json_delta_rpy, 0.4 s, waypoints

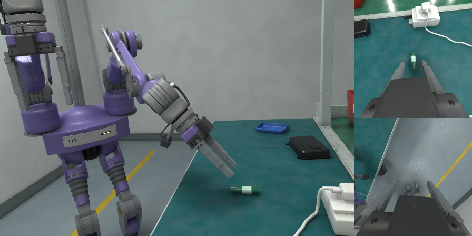R 607 -157 284, 0 0 -100, -34 -94 0, 80. L 749 199 69, 45 45 -77, 71 -71 0, 46. Camera 1235 -172 365, -86 44 -25, 47 87 -11

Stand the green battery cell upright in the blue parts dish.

{"right": {"position": {"x": 0.2, "y": -0.1, "z": -0.2}}, "left": {"position": {"x": 19.9, "y": 19.4, "z": -47.7}, "rotation": {"roll": 0.1, "pitch": -0.1, "yaw": -0.1}}}
